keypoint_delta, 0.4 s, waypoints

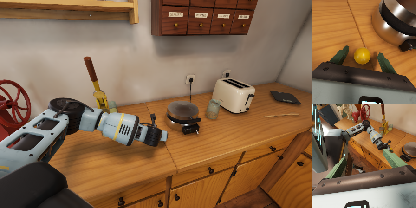R 206 -28 121, -78 56 27, 32 -1 95, 110. L 12 508 537, 14 65 75, 98 1 -19, 86. Camera 1454, 0 51 86, 100 0 0

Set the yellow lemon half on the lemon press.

R500500499500499501500499501 L502514507500498501500498500
